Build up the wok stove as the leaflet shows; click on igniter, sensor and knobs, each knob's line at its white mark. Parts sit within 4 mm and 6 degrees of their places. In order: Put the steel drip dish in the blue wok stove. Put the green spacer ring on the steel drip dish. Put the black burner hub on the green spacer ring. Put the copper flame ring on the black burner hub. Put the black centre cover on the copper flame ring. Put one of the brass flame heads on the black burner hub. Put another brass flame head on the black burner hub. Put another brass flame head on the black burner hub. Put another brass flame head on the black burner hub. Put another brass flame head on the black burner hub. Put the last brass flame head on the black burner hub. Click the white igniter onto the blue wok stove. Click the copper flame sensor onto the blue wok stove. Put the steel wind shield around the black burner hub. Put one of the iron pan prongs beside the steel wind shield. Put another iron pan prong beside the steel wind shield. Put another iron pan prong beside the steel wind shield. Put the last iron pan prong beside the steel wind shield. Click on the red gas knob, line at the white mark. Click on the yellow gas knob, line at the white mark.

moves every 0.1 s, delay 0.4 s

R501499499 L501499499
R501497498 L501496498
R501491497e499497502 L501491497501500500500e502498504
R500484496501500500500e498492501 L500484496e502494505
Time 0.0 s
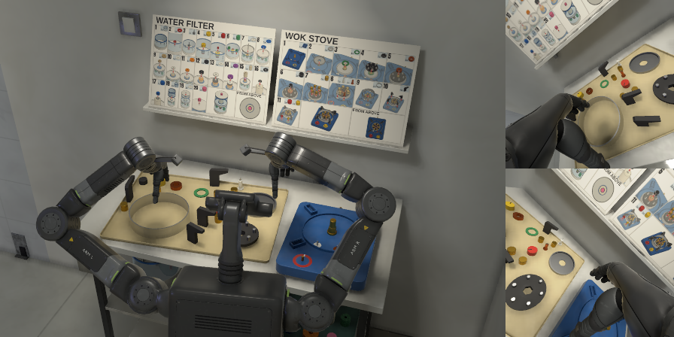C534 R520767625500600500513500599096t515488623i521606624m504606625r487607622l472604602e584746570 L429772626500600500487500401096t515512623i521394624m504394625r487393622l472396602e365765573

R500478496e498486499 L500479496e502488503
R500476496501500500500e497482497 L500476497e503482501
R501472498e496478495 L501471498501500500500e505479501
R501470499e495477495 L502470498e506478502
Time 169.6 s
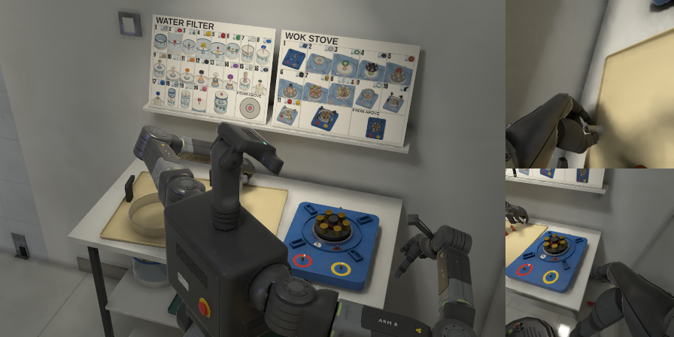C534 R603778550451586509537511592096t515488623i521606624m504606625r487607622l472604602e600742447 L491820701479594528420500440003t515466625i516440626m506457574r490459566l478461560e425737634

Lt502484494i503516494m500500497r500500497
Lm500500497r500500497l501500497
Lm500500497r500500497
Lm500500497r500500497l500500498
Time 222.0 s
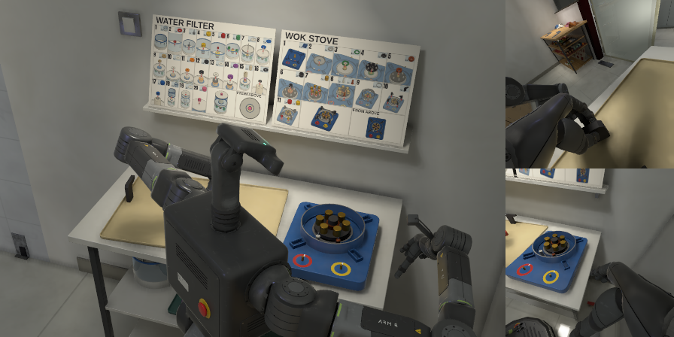C534 R602778549451586509537511592096t515488623i521606624m504606625r487607622l472604602e600743447 L453810626481597516562499578010t515466624i523441625m507441625r490460565l479461558e412734627

hold
L501494500r500499497l500499498
L502485500500498500500
L508479500500494500500
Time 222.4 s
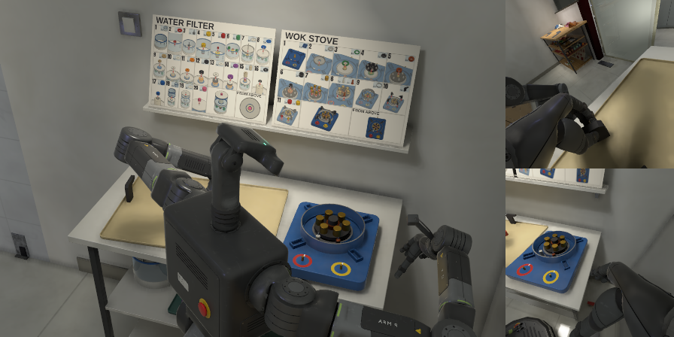C534 R602778549451586509537511592096t515488623i521606624m504606625r487607622l472604602e600743447 L453810626481597516562499578009t515465624i523441625m506441625r490460561l479461555e412734627

L516477501500487500500r499499498l500499499
L522481502500482500500
L524486502500480500500
L524490502500479500500r500499499l500499499
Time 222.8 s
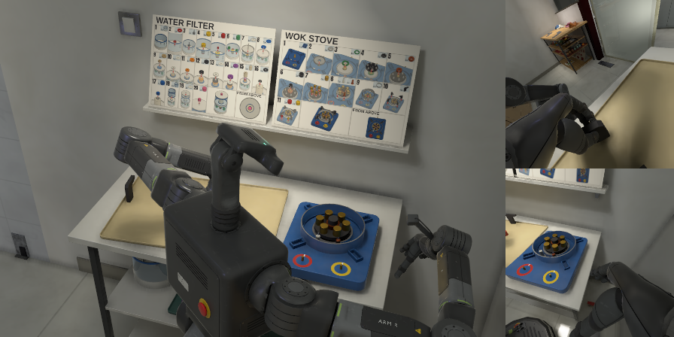C534 R602778550451586509537511592096t515488623i521606624m504606625r487607622l472604602e600743447 L453808626481597515562500579009t515465624i523441625m506441625r490459558l479460553e412733626

L524491503500479500500
L524491502500479500500
L524491502500480500500
L525491502500479500500
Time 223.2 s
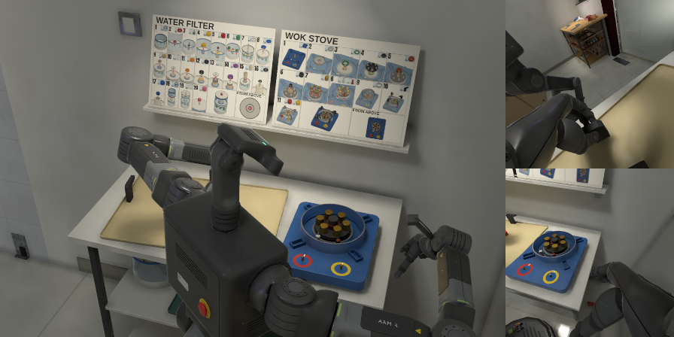C534 R602778549451587509537511592096t515488623i521606624m504606625r487607622l472604602e600743447 L460801626478597511544500590009t515465624i523441625m506441625r490458557l478459552e414734628

L524491502501479500500
L524491502501479499500
L524490502500480499500
L523491502500480500500
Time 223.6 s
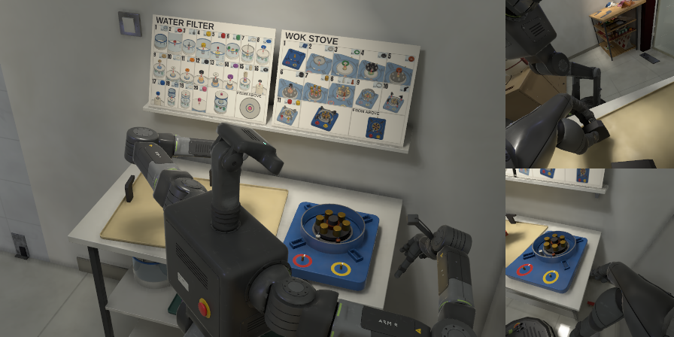C534 R602778550451587509537511592096t515488623i521606624m504606625r487607622l472604602e600743447 L470798627476597504516500599009t515465624i523441625m506441625r490458556l478458551e418736630

L523491502500480500500
L524491502501479500500
L524490502500479499500
L523491502500479499500
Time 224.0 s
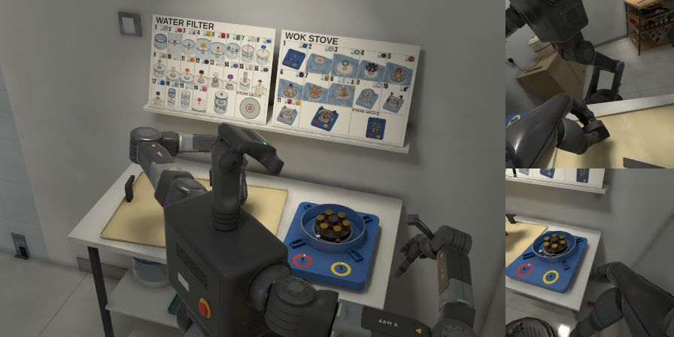C534 R603778550451586509537511592096t515488623i521606624m504606625r487607622l472604602e600743447 L478796628476597498490500600009t515465624i523441625m506441625r490458556l478458551e421737632

L523491502500479499500
L523491502501479500500t501482493r500499500
L523491502501479500500e501496501
L523491502501479500500e501495501
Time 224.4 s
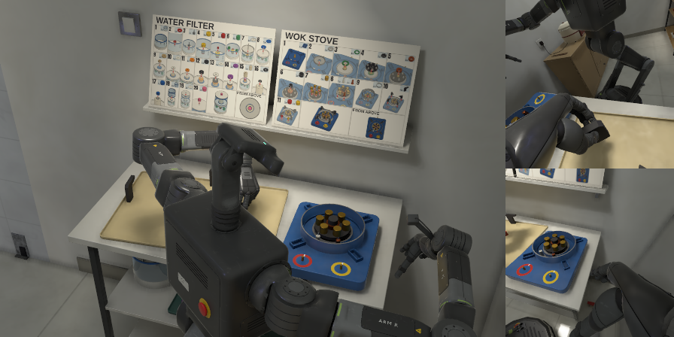C534 R603778550451586509537511592096t515488623i521606624m504606625r487607622l472604602e600743447 L489793629477597490459500591009t515465624i523441625m506441625r490458556l478458551e422737632

L523491501500480500500
L523491501500479499500
L523491501500479499500
L523491502501479500500
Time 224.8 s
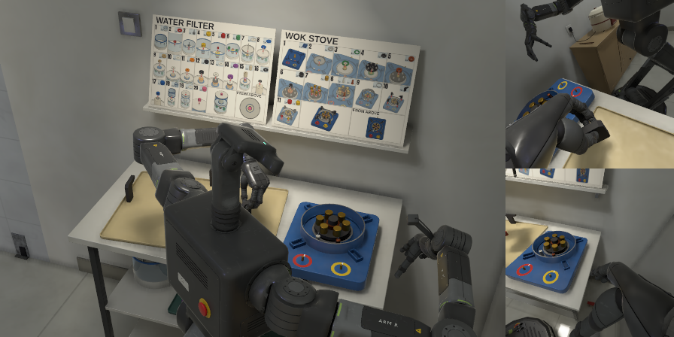C534 R603778550451586509537511592096t515488623i521606624m504606625r487607622l472604602e600743447 L498790630481597484435499576009t515465624i523441625m506441625r490457556l478458551e423737633

L523492502500480500500
L523492502500479500500
L523492501500479499500
L523491501501479499500
